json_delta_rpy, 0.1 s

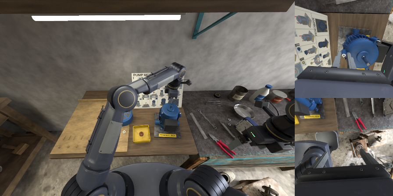R 173 -381 1171, 0 0 -100, 0 -100 0, 104. L 504 -167 1071, 0 0 -100, -100 7 0, 18. Base. Camera 52 -5 1575, 69 -2 -73, -3 -100 0

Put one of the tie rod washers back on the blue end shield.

{"left": {"position": {"x": 0.0, "y": -0.1, "z": 6.4}, "grip": 0.23}}
